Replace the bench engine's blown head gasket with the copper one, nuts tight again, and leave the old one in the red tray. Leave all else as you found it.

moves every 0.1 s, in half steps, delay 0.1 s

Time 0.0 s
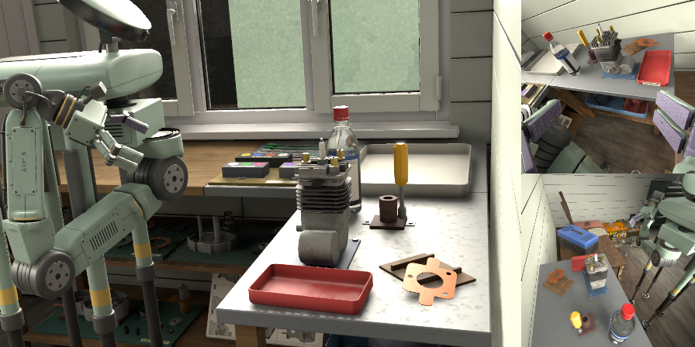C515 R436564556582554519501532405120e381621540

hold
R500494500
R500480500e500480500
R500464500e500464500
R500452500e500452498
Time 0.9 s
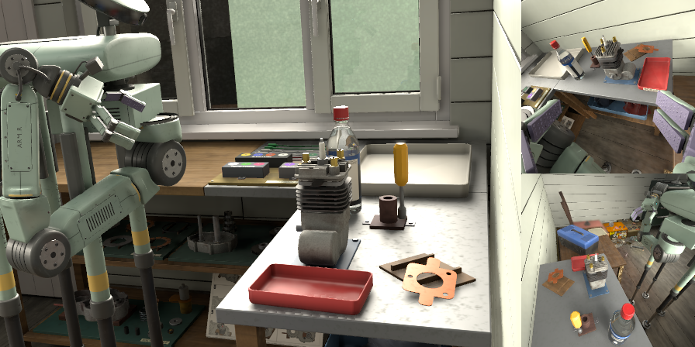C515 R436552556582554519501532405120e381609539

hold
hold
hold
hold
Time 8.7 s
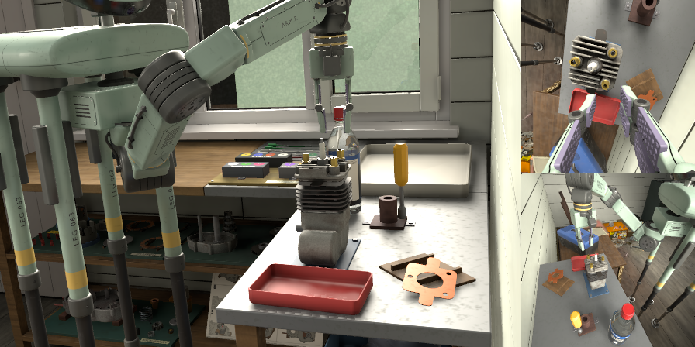C515 R533560558500600500599500490034e462531511

R496508503500486500500
R495520505500464500500
R495536505500456500500
R496548503500460500500
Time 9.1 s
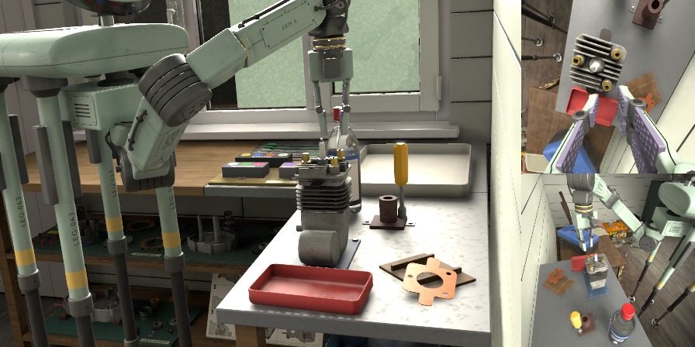C515 R532562558500600500600500501023e463533510

R498542500500474500500
R500526500
R500512500
hold
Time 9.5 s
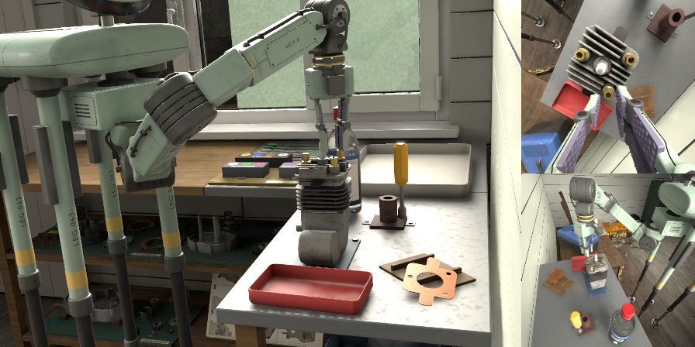C515 R531570559500600500598500521023e464540507

hold
R502510498500504500500
R501520496500506500500
R499526496
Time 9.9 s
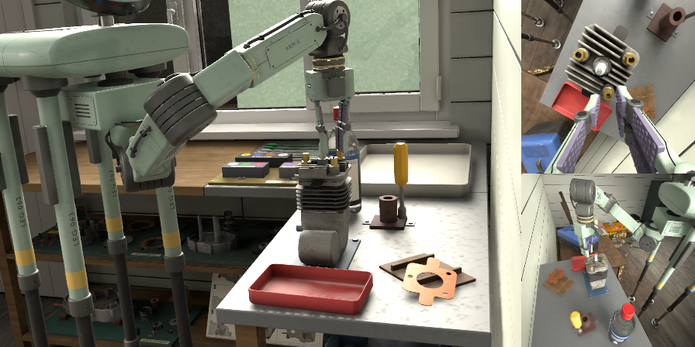C515 R531571559500600500598500520023e464540506

R500522498500502500500
R500514500
hold
hold
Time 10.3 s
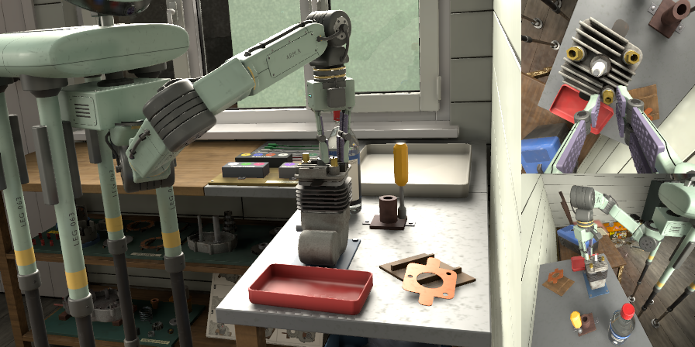C515 R531575558500600500598500518023e464542505

hold
R500500500500500500477
hold
hold
hold
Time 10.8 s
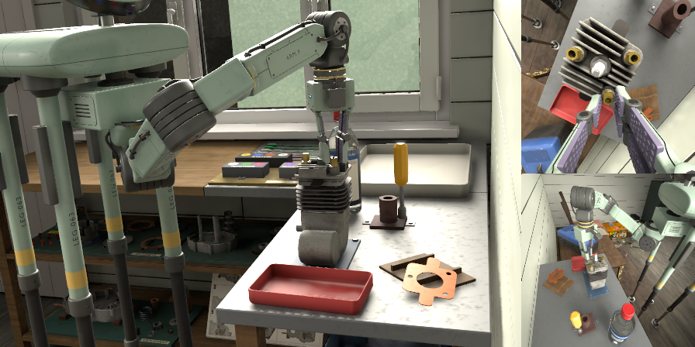C515 R531576558500600500598500518016e464542505

hold
hold
hold
hold
